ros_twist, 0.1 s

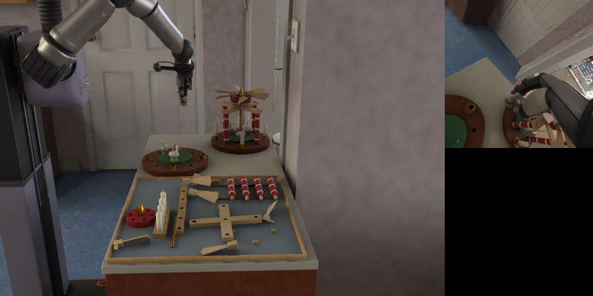R 422 136 210, 0 1 -100, 3 100 1, 13, tips 13 26 104, 20 51 105, 5 53 105, -8 36 47. Base. Camera 503 -1403 598, 3 94 -35, 100 -4 -1

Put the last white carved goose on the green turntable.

twist: {linear: {x: 0.033, y: -0.022, z: -0.077}, angular: {x: 0.42, y: 0.06, z: -0.90}}
gripper: {position: 0.000}
thumb: {thumb_x: 0.009, thumb_y: -0.001, thumb_z: -0.004}
index: {index_x: 0.000, index_y: 0.000, index_z: 0.000}
middle: {middle_x: 0.000, middle_y: 0.000, middle_z: 0.000}
ring: {ring_x: 0.000, ring_y: 0.000, ring_z: 0.000}
cmd_vel: {linear: {x: 0.000, y: 0.000}, angular: {z: 0.00}}
